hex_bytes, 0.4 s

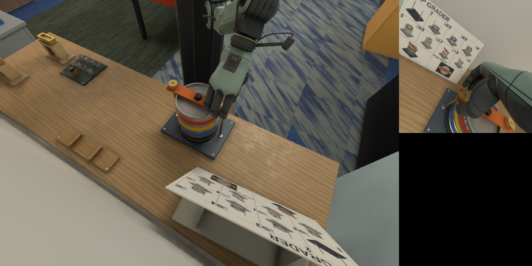R 86 445 352, 0 100 0, -54 0 -84, 49, tips 19 22 148, 27 90 150, 5 91 150, -16 90 146. Base. Camera 656, 0 87 50, 100 0 0

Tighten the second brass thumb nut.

7EB7F17F97FB7F713FA2A8007D980180080780180480980C800800800800800800
